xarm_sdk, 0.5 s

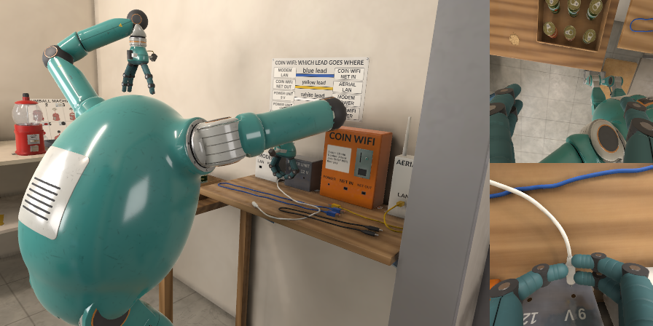R 583 -118 863, 11 4 -99, 10 99 5, 5, tips 0 -13 130, 12 8 131, -12 10 131. L 276 333 1167, 0 0 -100, 0 -100 0, 126, tips 0 75 145, 12 -74 147, -12 -74 147. Base. Camera -534 -771 1209, 78 59 -22, 61 -79 4
right.set_servo_cartesian([583.1, -118.2, 862.7, 177.2, 5.9, 173.7])
right.set_gripper_position(31)
right.move_thumb(0.0, -12.5, 130.0)
right.move_index(11.5, 8.2, 130.6)
right.move_middle(-11.5, 10.0, 131.0)
left.set_servo_cartesian([275.8, 333.1, 1166.9, -180.0, 0.0, 0.0])
left.set_gripper_position(850)
left.move_thumb(0.0, 75.1, 145.4)
left.move_index(11.5, -74.1, 146.5)
left.move_middle(-11.5, -74.1, 146.5)
base.move(0.0, 0.0, 0.0)

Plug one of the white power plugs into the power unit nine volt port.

right.set_servo_cartesian([582.9, -118.3, 862.9, 177.2, 6.0, 173.8])
right.set_gripper_position(0)
right.move_thumb(0.0, 2.5, 120.0)
right.move_index(11.5, -2.8, 123.6)
right.move_middle(-11.5, -3.5, 122.5)
left.set_servo_cartesian([275.8, 333.1, 1166.6, -180.0, 0.0, 0.0])
base.move(0.2, 0.0, 0.0)
